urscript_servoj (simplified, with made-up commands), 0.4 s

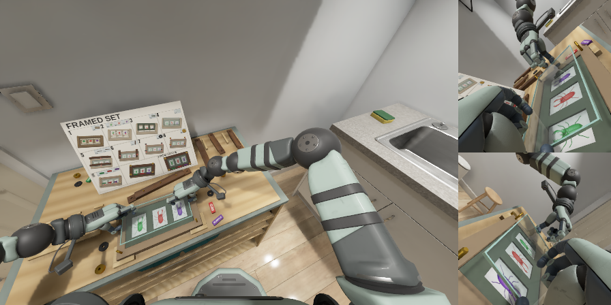R joints 107 -2 45 88 -18 -28 -85, 377 176 913, -13 33 -94, -37 86 35, 28, tips 13 11 90, 13 67 91, 5 36 63, -8 34 56. L joints 132 127 62 127 66 -23 -121, 316 337 918, 18 -30 -94, -68 65 -34, 29, tips 13 -11 90, 13 -68 92, 5 -36 62, -9 -34 55. Torso joints 716. Base. Head 0 47. Camera 133 3 1449, 68 0 -73, 0 -100 0
right: servoj([1.8751, -0.0326, 0.7835, 1.5340, -0.3130, -0.4946, -1.4882])
right: rq_move(165)
right: set_thumb([0.013, 0.011, 0.090])
right: set_index([0.013, 0.067, 0.091])
right: set_middle([0.005, 0.036, 0.063])
right: set_ring([-0.008, 0.034, 0.056])
left: servoj([2.3008, 2.2095, 1.0770, 2.2114, 1.1471, -0.3943, -2.1033])
left: rq_move(165)
left: set_thumb([0.013, -0.011, 0.090])
left: set_index([0.013, -0.068, 0.092])
left: set_middle([0.005, -0.036, 0.062])
left: set_ring([-0.009, -0.034, 0.055])
set_torso([0.716])
set_base([0.000, 0.000, 0.0000])
set_head([0.0002, 0.8191])

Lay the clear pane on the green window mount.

right: servoj([1.8933, -0.0362, 0.7484, 1.5955, -0.3275, -0.3875, -1.5742])
right: rq_move(174)
right: set_thumb([0.013, 0.013, 0.089])
right: set_index([0.013, 0.068, 0.091])
left: servoj([2.3013, 2.2669, 1.0134, 2.2211, 1.0779, -0.3642, -2.2213])
left: rq_move(172)
left: set_thumb([0.015, -0.013, 0.090])
set_base([0.000, 0.000, 0.0001])
